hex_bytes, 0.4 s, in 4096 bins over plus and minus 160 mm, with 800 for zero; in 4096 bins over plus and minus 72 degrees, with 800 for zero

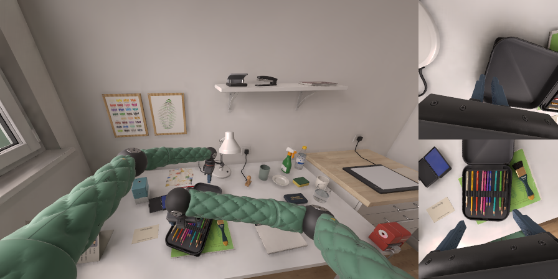R -102 605 418, 1 96 28, 100 0 -5, 104. L 1 715 815, -3 99 -11, -25 -11 -96, 16. Base. Camera 790, 0 43 90, 100 0 0

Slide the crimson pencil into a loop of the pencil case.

7BB7289147927FF95E0E373E7BA7CF81D850532DB2800800800
